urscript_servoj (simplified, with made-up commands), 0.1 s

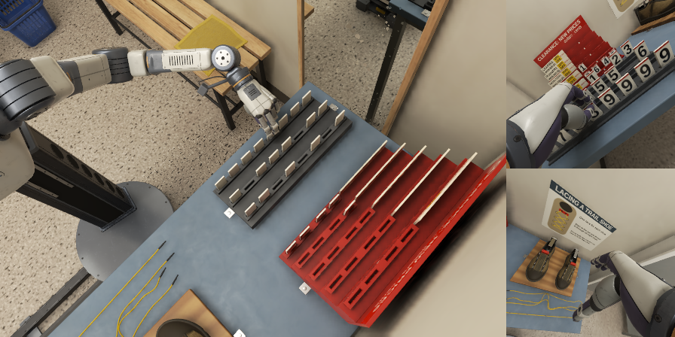R joints 125 18 -83 94 -91 97 -104, 497 6 506, 0 0 -100, 100 0 0, 96, tips 15 -12 123, 21 106 124, 4 106 125, -13 107 122, -28 104 102. L joints -38 26 62 91 99 -56 -66, 258 644 46, 42 2 -91, -90 -4 -42, 0, tips 19 -60 116, 22 -74 129, 4 -68 129, -9 -33 67, -20 -33 62. Torso joints 722. Base. Camera 713 439 990, -37 10 -92, 55 82 -13
right: servoj([2.1806, 0.3173, -1.4432, 1.6450, -1.5950, 1.6887, -1.8172])
right: rq_move(0)
right: set_thumb([0.015, -0.012, 0.123])
right: set_index([0.021, 0.106, 0.124])
right: set_middle([0.004, 0.106, 0.125])
right: set_ring([-0.013, 0.107, 0.122])
right: set_little([-0.028, 0.104, 0.102])
left: servoj([-0.6570, 0.4503, 1.0886, 1.5905, 1.7195, -0.9796, -1.1578])
left: rq_move(255)
left: set_thumb([0.019, -0.060, 0.116])
left: set_index([0.022, -0.074, 0.129])
left: set_middle([0.004, -0.068, 0.129])
left: set_ring([-0.009, -0.033, 0.067])
left: set_little([-0.020, -0.033, 0.062])
set_torso([0.722])
set_base([0.000, 0.000, 0.0000])

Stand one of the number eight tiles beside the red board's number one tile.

right: servoj([2.1804, 0.3183, -1.4432, 1.6465, -1.5951, 1.6885, -1.8168])
left: servoj([-0.6827, 0.4681, 1.1059, 1.6332, 1.7155, -0.9774, -1.1000])
left: set_thumb([0.019, -0.063, 0.114])
left: set_index([0.022, -0.070, 0.128])
left: set_middle([0.004, -0.064, 0.128])
left: set_ring([-0.010, -0.033, 0.067])
left: set_little([-0.019, -0.034, 0.063])
set_base([0.000, 0.000, 0.0003])
